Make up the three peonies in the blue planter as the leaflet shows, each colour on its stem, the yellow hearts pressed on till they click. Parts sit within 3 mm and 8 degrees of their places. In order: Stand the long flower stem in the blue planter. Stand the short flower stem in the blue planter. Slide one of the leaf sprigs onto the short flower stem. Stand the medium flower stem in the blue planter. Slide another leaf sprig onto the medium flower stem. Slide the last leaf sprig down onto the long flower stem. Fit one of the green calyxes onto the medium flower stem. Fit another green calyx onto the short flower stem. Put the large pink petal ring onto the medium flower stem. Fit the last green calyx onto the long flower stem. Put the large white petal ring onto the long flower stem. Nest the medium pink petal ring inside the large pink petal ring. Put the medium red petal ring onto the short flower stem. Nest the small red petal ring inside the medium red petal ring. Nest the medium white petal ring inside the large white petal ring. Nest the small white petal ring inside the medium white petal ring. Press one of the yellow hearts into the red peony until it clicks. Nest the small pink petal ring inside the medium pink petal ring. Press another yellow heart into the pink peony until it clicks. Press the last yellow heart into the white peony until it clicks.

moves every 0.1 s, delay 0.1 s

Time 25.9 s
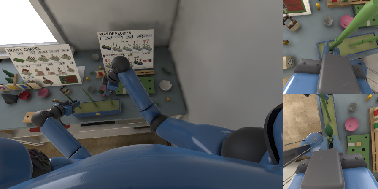C561 R451646336453588495490500599018e522638288 L398674334518571568597500474012e445652242

hold
R500501500 L500501500
R500507499 L500507500
R500514499 L500513500
R500516499 L500514500
R501515500 L500512499500500500518
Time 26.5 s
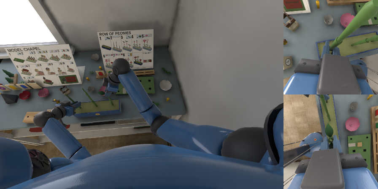C561 R451650336453588495490500599018e523639287 L398678334519571568597500474012e446652242

R500514500 L500506499
R500514500
R500517500 L500501500
R500518500
R500515500
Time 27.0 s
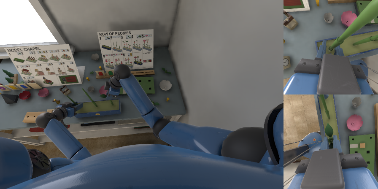C561 R451659336453588495490500599018e525641284 L398681334519571568597500474030e446652241

R501511499
R501508499
R500506500 L500499499
L498496493
R500501500 L497493486
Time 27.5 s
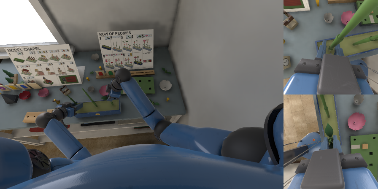C561 R451664336453588495490500599018e527643282 L398680333519571568597500474030e446652241

L496489482
L495487480500500500504
L496489484
R500500500500500499500 L497492490
L499496496
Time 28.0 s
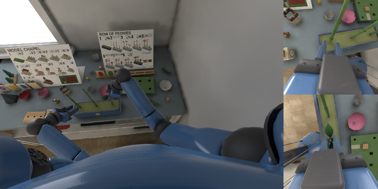C561 R451665336453588495490500600018e527643282 L396675324518571568597500474034e449652240

hold
L500500500
hold
hold
hold
R500509500 L497489501500499501500
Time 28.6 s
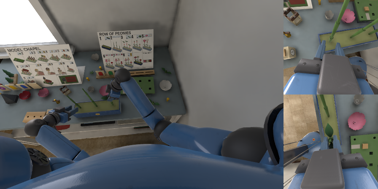C561 R451665336453588495490500600018e527642282 L396674323519571568597500474034e449652240

R500518500 L492475502500499503500
R500521499 L483462504501498507500
R500520500 L474453505502497510500
R500516500 L469447506502496513500
R500511500500500500516 L468445508503496515500
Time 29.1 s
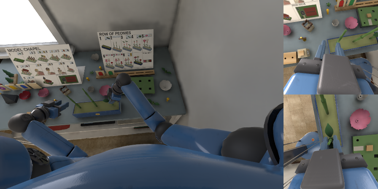C561 R451674336453588495490500599018e528644280 L387656325507571570597512478034e442652244

R501506500 L470444509503496516500
R501502500 L473442511504496517500
L480441515504498517500
L488442519504500516500
L501449525504504513500
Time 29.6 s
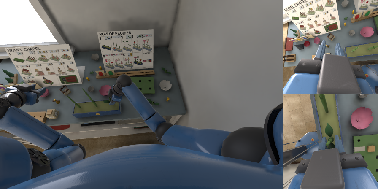C561 R451676336453588495490500599034e529644280 L373624332481564574589543485034e426649256

L515459531503508510500
L529472537501512508500
R500498500 L541483540499515505500
R501490500 L550494539497517502500
R503481500 L555502536496519500500
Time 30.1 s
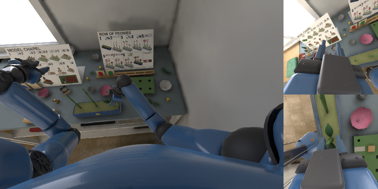C561 R451676336454588495490500599034e529644280 L387607351488560579577556469034e418642273

R511478501 L557509530495519498500
R520479502500500500523 L559513525494519498500
R528483503 L561516521493520498500
R534488507500502500500 L562517517493520497500
R540496519499508498500 L562519513493520497500
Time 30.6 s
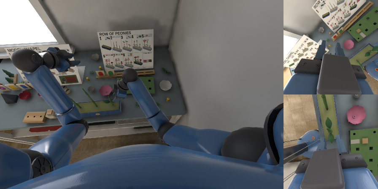C561 R461665337453588496490500600035e531644280 L419613366517569570561549437034e426639283

R542502531498513497500 L562521509493520497500
R542508540498517497500 L561522505492519497500
R542512545498520496500 L561523501492519497500
R541513547499522496500 L561524497492519497500
R541514547500523497500 L561524493491520498500
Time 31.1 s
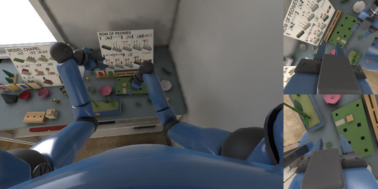C561 R484668357458591506520503598057e538644284 L453625369543576548535535413034e437639287

R541515546500522497500 L560524489491520498500
R542514546501522498500 L559525486492519497500
R543514546502522498500 L557526483492519497500
R543514545503521499500 L555527481492519497500
R544513543504521500500 L553528479492518497500
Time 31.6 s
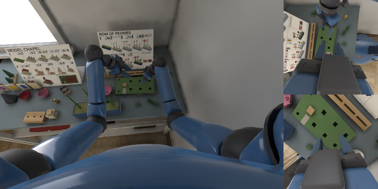C561 R508677382468592522559501581057e543641293 L486640362559579516501519402034e447639288

R546512543504521500500 L552530477491518497500
R546511543505520501500 L549532476492517497500
R547509543506520502500 L546535476493516497500
R547507542507520503500 L540541478493514497500
R546506539508519503500 L533544481494511497500
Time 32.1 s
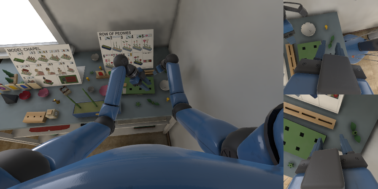C561 R533683406477589540585498553057e550637302 L514658350563576484469505405034e457640286

R541504534507516504500 L523544487496508498500
R534503528506513504500 L513540492497504499500
R523503519505509503500 L505529497499501499500
R513504511503505502500 L501519499
R505502505 L499509500
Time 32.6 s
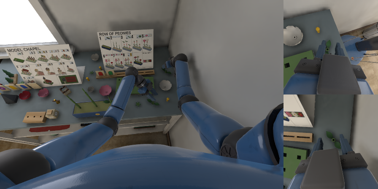C561 R552686421482583554595500531057e557631309 L523679344563573472460500409034e461640285

R501500501501501500500 L499503500500500500500
hold
L500499500
R499500500
hold
hold
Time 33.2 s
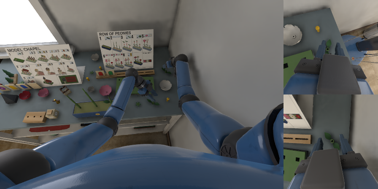C561 R553686422483582555596500529057e557630310 L523680344563573472460500408034e461640285

R498499500
hold
hold
hold
R501508499500502500500 L500510501500499499500
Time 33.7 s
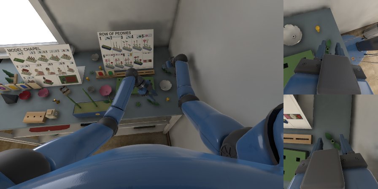C561 R552686422483582555596500529057e557630310 L523680344563573472460500408034e461640285

R502516498500504500500 L501521502499499498500
R502521498500505500500 L501528502499498497500
R501522499500505500500 L501529502499497497500
R501521500500504500500 L500528501499497497500
R501517500 L500524500499498498500
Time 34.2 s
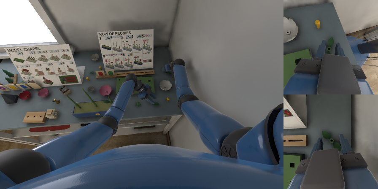C561 R553696421487582556598500522057e557630310 L524693345567569473463500407034e460639286

R500513499 L500519499
R500510499 L500514500
R500505500 L500507500
R500501500
hold
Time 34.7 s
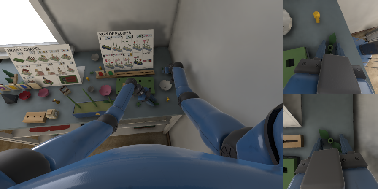C561 R553702421488582556598500521057e556628313 L524701345568568473464500407034e460638288

R500499499500500500460 L500500499500499500466
R500499500500500500460
R500500500500500500460 L500499500
hold
R500500500500500500460
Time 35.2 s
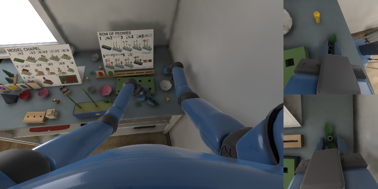C561 R553702421488582556598500521035e556628313 L524701345568568474465500406019e460638287

R500499500500500500472
hold
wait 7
R501499500
hold
hold
